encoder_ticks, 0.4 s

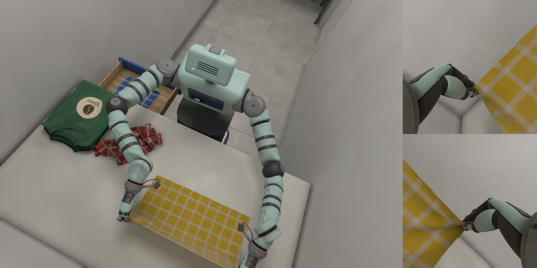R joints 106 42 -77 75 49 -66 94, 778 -71 987, 53 2 -85, 85 2 53, 0, tips 12 37 105, 19 40 105, 3 40 106. L joints 76 53 -16 58 70 -57 14, 798 378 989, 49 -5 -87, -87 10 -49, 0, tips 13 -35 104, 18 -40 105, 4 -35 103. Torso joints 135. Base. Camera 787 141 1898, -45 -9 -89, -38 92 10
3255,2531,1175,2897,2610,1300,3116,0,12,37,105,19,40,105,3,40,106,2909,2650,1869,2712,2842,1399,2202,0,13,-35,104,18,-40,105,4,-35,103,135,0,0,2048

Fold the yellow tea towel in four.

3248,2580,1166,3039,2641,1203,3200,0,19,73,80,14,14,88,5,26,97,2775,2716,1899,2918,2805,1375,2347,0,19,-71,81,14,-15,89,5,-25,97,134,0,0,2048
